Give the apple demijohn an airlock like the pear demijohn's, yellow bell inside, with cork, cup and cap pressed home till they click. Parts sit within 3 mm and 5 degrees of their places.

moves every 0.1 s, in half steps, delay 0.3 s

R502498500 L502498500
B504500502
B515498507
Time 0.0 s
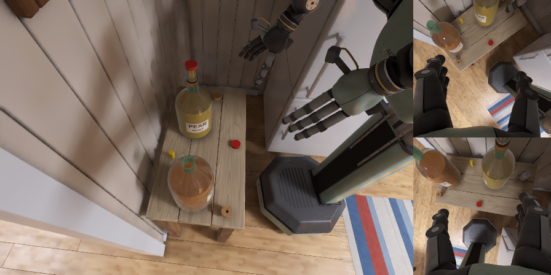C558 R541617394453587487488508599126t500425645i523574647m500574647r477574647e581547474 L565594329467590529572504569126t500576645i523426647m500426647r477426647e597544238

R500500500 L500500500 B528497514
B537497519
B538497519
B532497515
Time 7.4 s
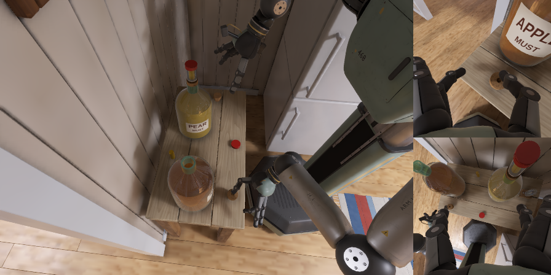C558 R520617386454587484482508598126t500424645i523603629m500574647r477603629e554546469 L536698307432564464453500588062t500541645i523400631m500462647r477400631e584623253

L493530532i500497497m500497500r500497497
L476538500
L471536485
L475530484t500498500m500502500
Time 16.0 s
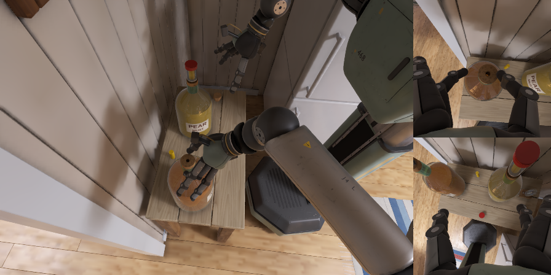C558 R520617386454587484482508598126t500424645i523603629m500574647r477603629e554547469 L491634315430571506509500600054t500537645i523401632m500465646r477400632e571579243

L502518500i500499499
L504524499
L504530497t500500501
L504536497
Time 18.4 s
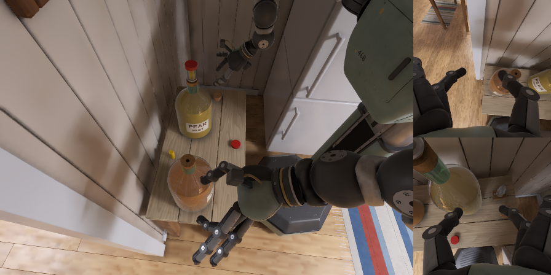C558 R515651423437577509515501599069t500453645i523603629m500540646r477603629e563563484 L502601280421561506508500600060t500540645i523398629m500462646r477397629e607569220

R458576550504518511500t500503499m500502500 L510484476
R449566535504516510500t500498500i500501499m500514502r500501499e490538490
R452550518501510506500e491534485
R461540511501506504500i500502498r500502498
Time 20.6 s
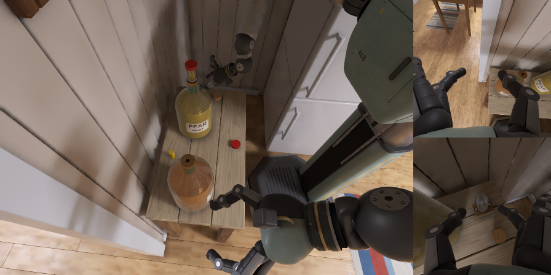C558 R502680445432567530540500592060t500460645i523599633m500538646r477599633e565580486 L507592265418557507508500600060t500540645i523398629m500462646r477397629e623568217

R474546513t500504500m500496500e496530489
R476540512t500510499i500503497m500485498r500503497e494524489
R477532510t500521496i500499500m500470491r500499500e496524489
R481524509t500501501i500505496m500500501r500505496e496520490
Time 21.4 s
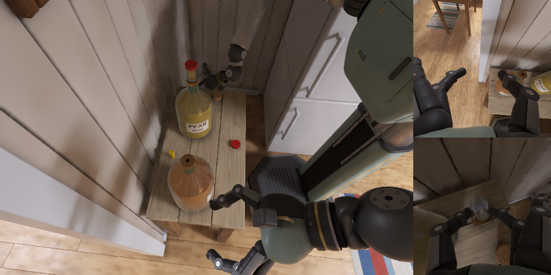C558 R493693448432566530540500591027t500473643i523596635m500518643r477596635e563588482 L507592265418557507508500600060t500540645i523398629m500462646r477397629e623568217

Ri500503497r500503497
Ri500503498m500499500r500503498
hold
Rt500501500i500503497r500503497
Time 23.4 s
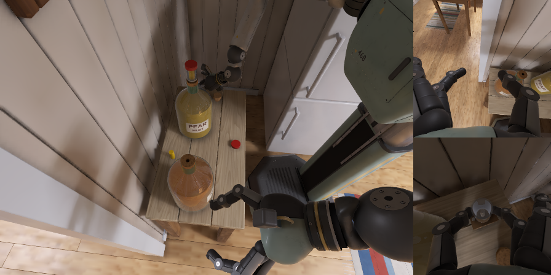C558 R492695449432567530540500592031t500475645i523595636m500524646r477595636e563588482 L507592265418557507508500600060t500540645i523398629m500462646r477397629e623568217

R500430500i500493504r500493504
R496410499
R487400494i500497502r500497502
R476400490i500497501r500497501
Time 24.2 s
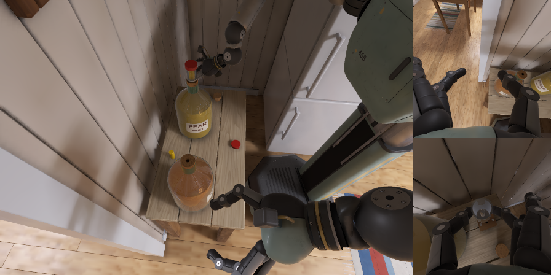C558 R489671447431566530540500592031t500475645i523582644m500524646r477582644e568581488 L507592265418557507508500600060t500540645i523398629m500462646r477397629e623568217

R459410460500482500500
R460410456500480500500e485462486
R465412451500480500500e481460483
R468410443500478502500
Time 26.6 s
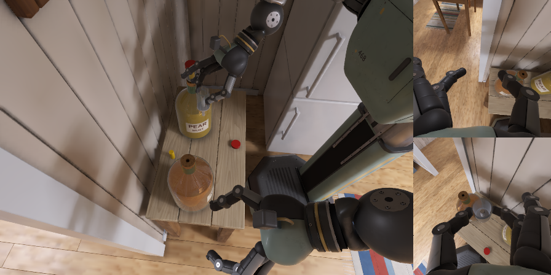C558 R503605350438566458444500583031t500475645i523578645m500524646r477578645e545550455 L507593265418557507508500600060t500540645i523398629m500462646r477397629e623568217

R505526473498494500500e491518483
R505512491e494514491
Re497508496
hold
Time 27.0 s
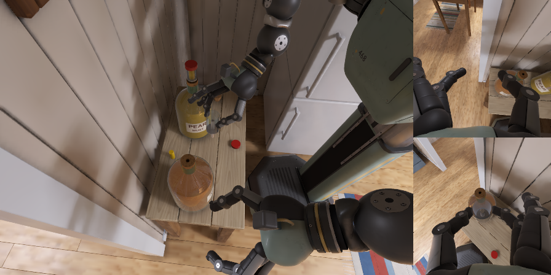C558 R508612336442566453437500578031t500475645i523578645m500524646r477578645e540553444 L507593265418557507508500600060t500540645i523398629m500462646r477397629e623568217

hold
hold
hold
hold
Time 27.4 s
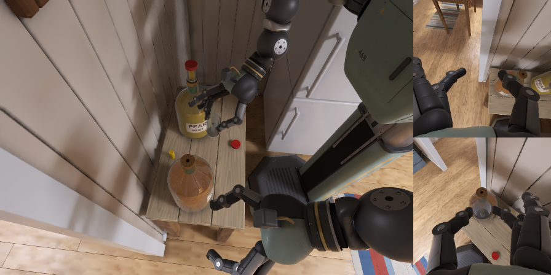C558 R508613336442566452437500577031t500475645i523578645m500524646r477578645e539555443 L507593265418557507508500600060t500540645i523398629m500462646r477397629e623568217

hold
hold
R503498504
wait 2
R488498490
R472498477
R460498466
R455498463
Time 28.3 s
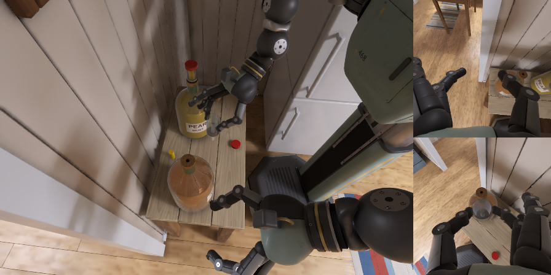C558 R508613336442566452437500577031t500475645i523578645m500524646r477578645e539555443 L507593265418557507508500600060t500540645i523398629m500462646r477397629e623568217

R455498463
R459496464500498502500
R466498469
R471500475
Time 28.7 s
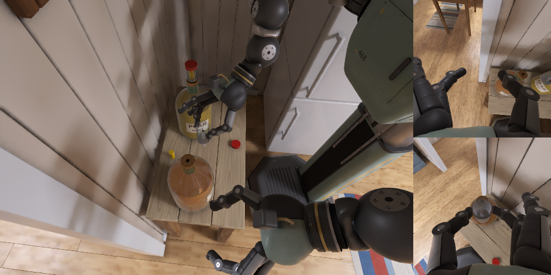C558 R500613329442567453437500577031t500475645i523578645m500524646r477578645e538556437 L507593265418557507508500600060t500540645i523398629m500462646r477397629e623568217

R479504483
R488508492
R497512496
R500514502
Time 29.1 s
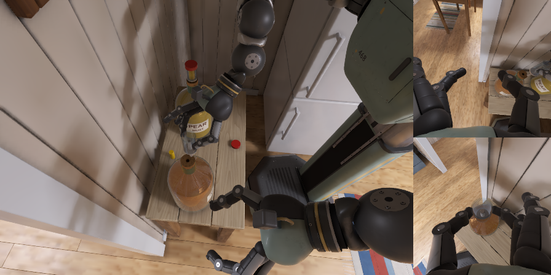C558 R491613321442566452436500577031t500475645i523578645m500524646r477578645e537557430 L507593265418557507508500600060t500540645i523398629m500462646r477397629e623568217

R503514504
R503514504
R502514502
R502512502
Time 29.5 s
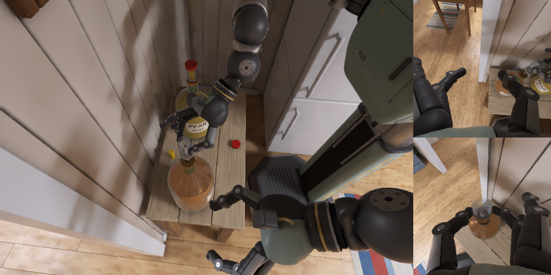C558 R489616320442566452436500577031t500475645i523578645m500524646r477578645e536559429 L507593265418557507508500600060t500540645i523398629m500462646r477397629e623568217

hold
R503500504
hold
hold
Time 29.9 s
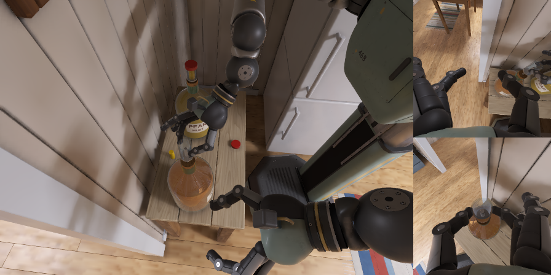C558 R489619320442566452436500577031t500475645i523578645m500524646r477578645e536561429 L507593265418557507508500600060t500540645i523398629m500462646r477397629e623568217

R502506502
R502516502
R502520502
R503518504
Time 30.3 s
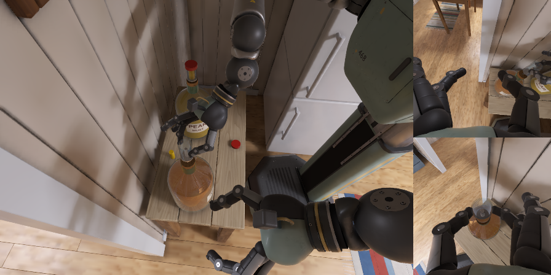C558 R489620320442566452436500577031t500475645i523578645m500524646r477578645e536561429 L507593265418557507508500600060t500540645i523398629m500462646r477397629e623568217

R503516504
R502512502t500512496m500481494
Rt500504499m500493498
R503500504t500499500m500501500
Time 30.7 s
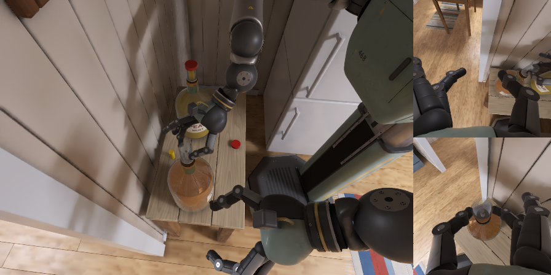C558 R489624320442566452436500577031t500475645i523578645m500524646r477578645e536563429 L507593265418557507508500600060t500540645i523398629m500462646r477397629e623568217

hold
R501498504t500499500
Rt500499500m500501500
R503494504t500497500m500503500
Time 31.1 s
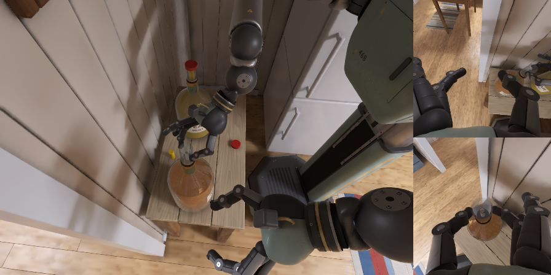C558 R489625320442566452436500577033t500474645i523578645m500525646r477578645e536564429 L507592265418557507508500600060t500540645i523398629m500462646r477397629e623568217

R502480502t500493500i500508496m500507500r500508496
R502466502i500514492m500505500r500514492
R502458502t500495500i500514492r500514492
R502460502t500498500i500513491r500513491
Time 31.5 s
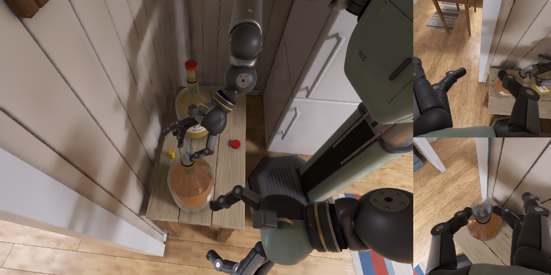C558 R489625320442566452436500577036t500473645i523578645m500527646r477578645e536564429 L507593265418557507508500600060t500540645i523398629m500462646r477397629e623568217

R502472502i500512491r500512491
Ri500510492r500510492
hold
Rt500502500i500504497m500499500r500504497
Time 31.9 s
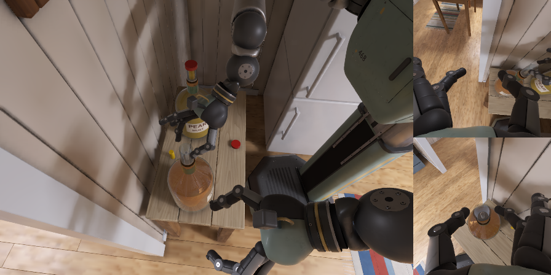C558 R489617320442566452436500577047t500467645i523592637m500531646r477592637e536560429 L507593265418557507508500600060t500540645i523398629m500462646r477397629e623568217

Rt500505500m500495500
R502496502
Rt500505500m500495500
Rt500505500m500495500
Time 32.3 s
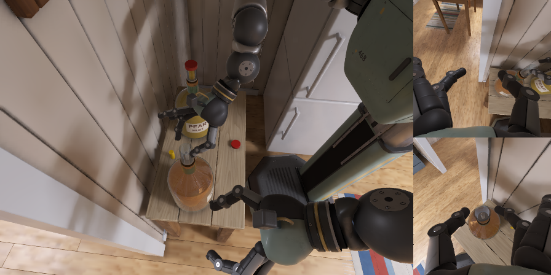C558 R489616320442566452436500577046t500467645i523602630m500531646r477602630e536559429 L507593265418557507508500600060t500540645i523398629m500462646r477397629e623568217

Rt500505500m500495500
Rt500505500m500495500
Rt500505500m500495500
R503498504t500505500m500495500
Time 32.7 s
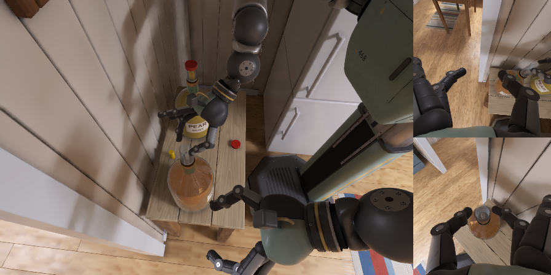C558 R489616320442566452436500577034t500473645i523603629m500525646r477603629e536559429 L507593265418557507508500600060t500540645i523398629m500462646r477397629e623568217

Rt500505500m500495500
Rt500505500m500495500
Rt500505500m500495500
Rt500505500m500495500
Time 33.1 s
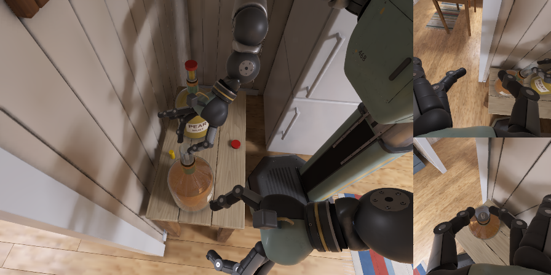C558 R489616320442566452436500577025t500477645i523603629m500520646r477603629e536559429 L507593265418557507508500600060t500540645i523398629m500462646r477397629e623568217

Rt500505500m500495500
Rt500505500m500495500
Rt500501499m500498499
Rt500506498i500498502m500491497r500498502
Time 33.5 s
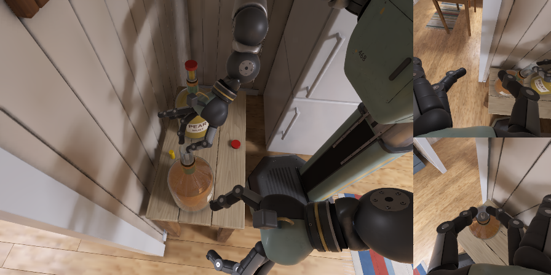C558 R489616320442566452436500577013t500483645i523603629m500514646r477603629e536559429 L507593265418557507508500600060t500540645i523398629m500462646r477397629e623568217

Rt500502500i500499500m500499500r500499500
Rt500505499i500499501m500493498r500499501
Rt500509496i500496503m500487494r500496503
Rt500499501i500502498m500502501r500502498
Rt500498501
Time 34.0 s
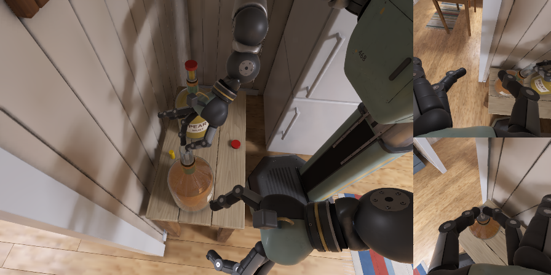C558 R489616320442566452436500577001t500488644i523602630m500507645r477602630e536559429 L507593265418557507508500600060t500540645i523398629m500462646r477397629e623568217

hold
R503496504t500499501
hold
hold
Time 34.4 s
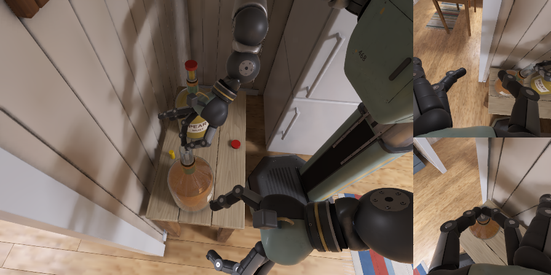C558 R489616320442566452436500577000t500489644i523601631m500507645r477601631e536559429 L507593265418557507508500600060t500540645i523398629m500462646r477397629e623568217

R500498502
hold
R502500502
hold
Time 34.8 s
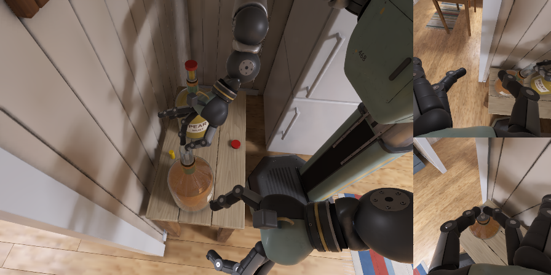C558 R489616320442566452436500577003t500488645i523602630m500509646r477602630e536559429 L507593265418557507508500600060t500540645i523398629m500462646r477397629e623568217

R503502504
R503504504
R503510504
R502514502
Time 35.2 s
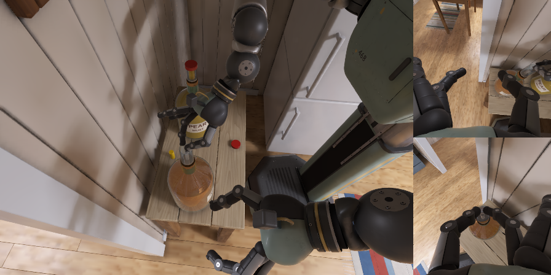C558 R489616320442566452436500577003t500488645i523602630m500509646r477602630e536559429 L507593265418557507508500600060t500540645i523398629m500462646r477397629e623568217

R503518504
R503520504
R505526503
R503530504m500504502
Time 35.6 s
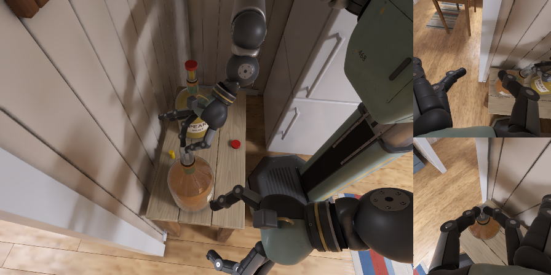C558 R489619320442566452436500577003t500489645i523602630m500509646r477602630e536560429 L507593265418557507508500600060t500540645i523398629m500462646r477397629e623568217

R503536504502500498500t500497501
R503536504m500506503
Rt500496501
Rt500495502m500507504
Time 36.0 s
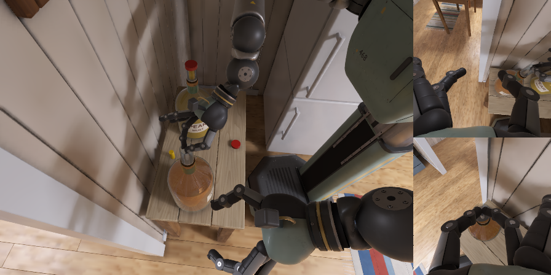C558 R489620320441565452436500577000t500491644i523602630m500506645r477602630e536562429 L507592265418557507508500600060t500540645i523398629m500462646r477397629e623568217

Rm500508504
R505534503t500492502m500511504
R505524503t500491502m500513504
R505510503m500514505
R505496503t500490503m500516505
R505480503t500489503m500517505
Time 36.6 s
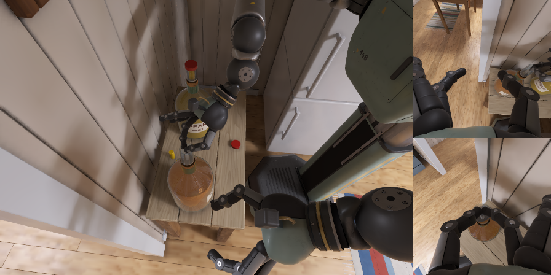C558 R489620320441564452437500577000t500490644i523602630m500506645r477602630e536562429 L507592265418557507508500600060t500540645i523398629m500462646r477397629e623568217

R502462512500502498500t500489503m500517505
R496444523500504498500t500488503m500518504
R485462553503508495500t500495501m500506500
R469492576505512491500t500497499m500500497
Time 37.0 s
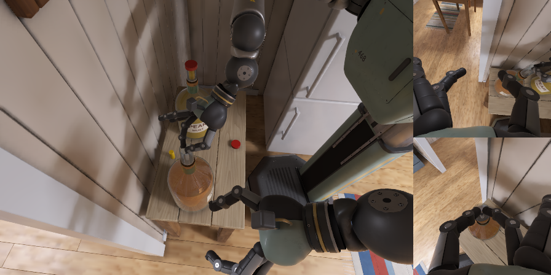C558 R489619320442567453436500577001t500489644i523602630m500508646r477602630e536561429 L506593265418557507508500600060t500540645i523398629m500462646r477397629e623568217

R455524583504514487500t500496498m500500497
R452548573504516487500t500492499m500505498
R457574556506518487500t500490499m500508499
R470586538507520484500t500492500m500507500
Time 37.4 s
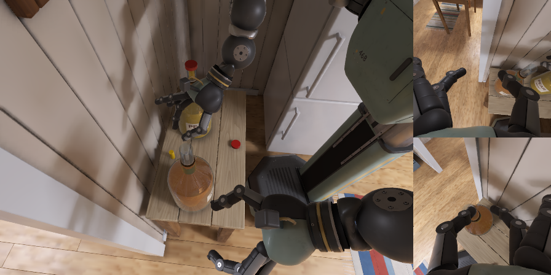C558 R486612328442569456440500580026t500479646i523602630m500523649r477602630e537556435 L507592265418557507508500600060t500540645i523398629m500462646r477397629e623568217

R479594530507520484500
R483598529507520484500
R485598531507520484500
R485598533507520484500
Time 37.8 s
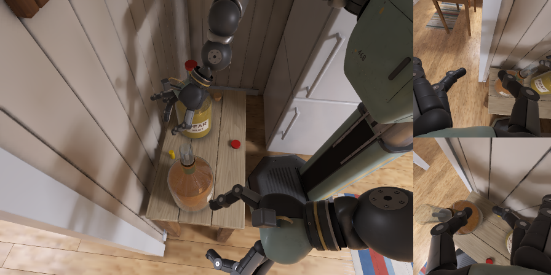C558 R476627342445577467452503588039t500471645i523602630m500528646r477602630e537562436 L506593265418557507508500600060t500540645i523398629m500462646r477397629e623568217

R485600533505520485500
R485596531506520487500
R487596531506518487500
R489596530506518489500
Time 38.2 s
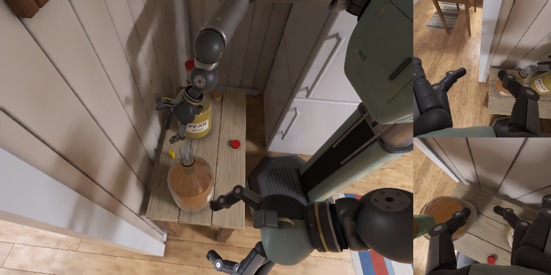C558 R472649349452585480466503594043t500469645i523602630m500530647r477602630e536572430 L507593265418557507508500600060t500540645i523398629m500462646r477397629e623568217

R489590530505514491500
R491584530505512491500
R493572528503508493500
R494560523502504498500
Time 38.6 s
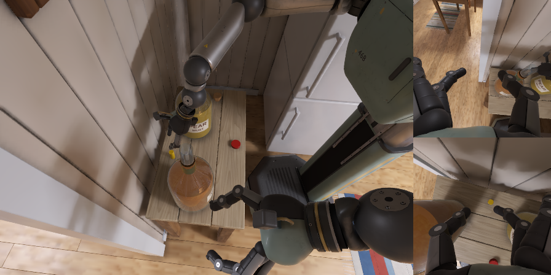C558 R468671356459591490480502598043t500469645i523602630m500530647r477602630e536582423 L507593265418557507508500600060t500540645i523398629m500462646r477397629e623568217

R496534515500502500500
R501510506
hold
hold
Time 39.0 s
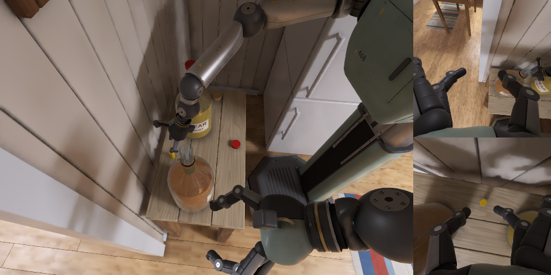C558 R466688361463593495487500599043t500469645i523602630m500530647r477602630e537591417 L507593265418557507508500600060t500540645i523398629m500462646r477397629e623568217

hold
hold
hold
R502514502t500501500m500499500
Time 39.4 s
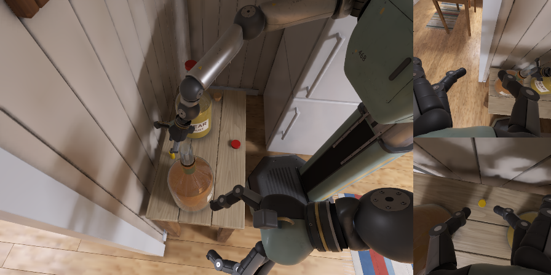C558 R466689362463593495487500599043t500469645i523602630m500530647r477602630e538592417 L507593265418557507508500600060t500540645i523398629m500462646r477397629e623568217

R500532500t500505499i500499501m500493499r500499501
R500544500t500501500i500501500m500499500r500501500
R498544500t500504500m500497500
R498542500t500506499i500499501m500492498r500499501
R496534501t500501500i500499500m500499500r500499500
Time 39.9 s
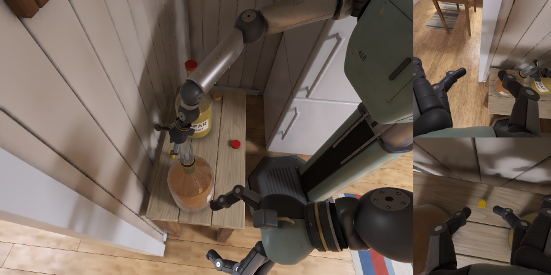C558 R466694361463593495487500599038t500471645i523602630m500527646r477602630e538594415 L507593265418557507508500600060t500540645i523398629m500462646r477397629e623568217

R496524501t500503500i500501499m500497500r500501499
R496518503m500499500
R498508502t500507498i500501499m500489497r500501499
Rt500502501i500503498m500499501r500503498
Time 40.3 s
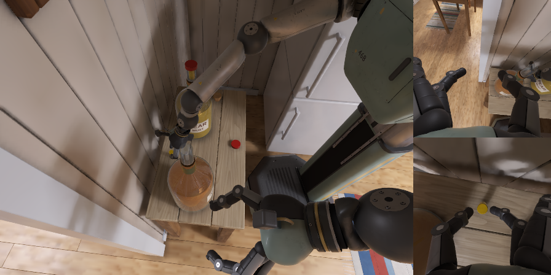C558 R464703361463593495487500599031t500474644i523600631m500523646r477600631e541600409 L507593265418557507508500600060t500540645i523398629m500462646r477397629e623568217

Rt500504499i500502498m500496499r500502498
Rt500499501i500503497m500505502r500503497
hold
Rt500499500i500501499m500501501r500501499
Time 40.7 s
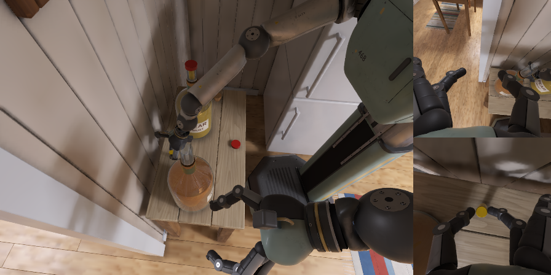C558 R464705361463593495487500599023t500477644i523600631m500518645r477600631e542602406 L507593265418557507508500600060t500540645i523398629m500462646r477397629e623568217

R505498503t500503499i500498501m500494499r500498501
Rt500502500i500501500m500498500r500501500
Rt500504500m500496500
Rt500503501m500497501
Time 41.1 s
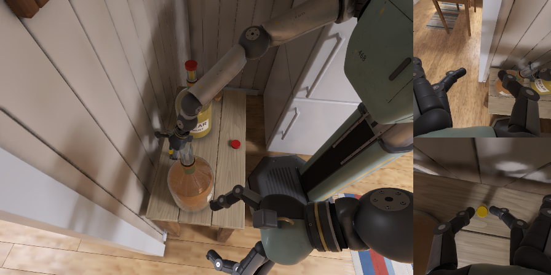C558 R464705361463593495487500599026t500477645i523603629m500521646r477603629e542601406 L507593265418557507508500600060t500540645i523398629m500462646r477397629e623568217

Rt500503501
Rt500501500m500496500
Rt500503499i500498502m500495498r500498502
Rt500507497i500495505m500489495r500495505
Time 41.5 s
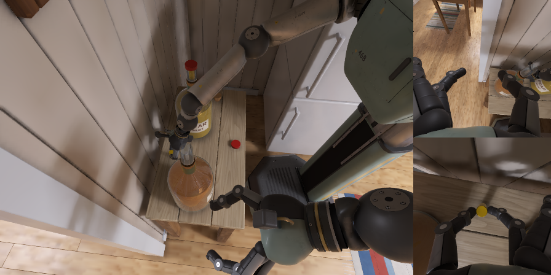C558 R464705361463593495487500599019t500480645i523603628m500517647r477603628e542601406 L507593265418557507508500600060t500540645i523398629m500462646r477397629e623568217

Rt500510496i500494505m500485493r500494505
Ri500494505m500486494r500494505
Rt500511496i500494505m500486494r500494505
Ri500494505r500494505
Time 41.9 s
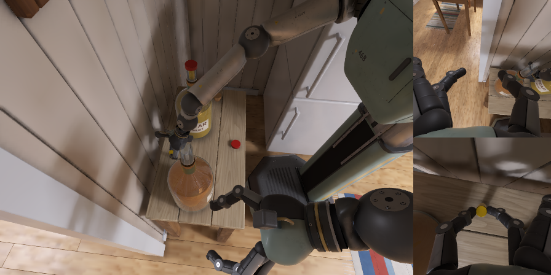C558 R464705361463593495487500599017t500481645i523602630m500515646r477602630e542601406 L507593265418557507508500600060t500540645i523398629m500462646r477397629e623568217

Ri500493505r500493505
Ri500494504r500494504
R502488502
R504464501i500495503r500496503
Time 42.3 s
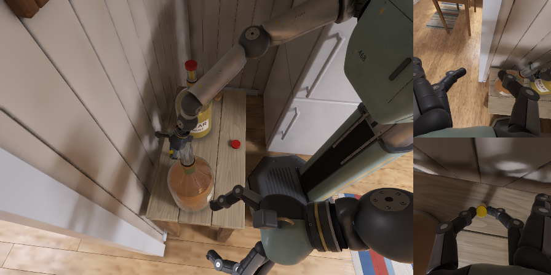C558 R464705361463593495487500599015t500482644i523594636m500514646r477594636e542601406 L507593265418557507508500600060t500540645i523398629m500462646r477397629e623568217

R508438497500498500500i500495503r500495503
R513418492500494500500
R520406484500490500500i500496502m500486495r500499500
R525400481500488500500r500499500
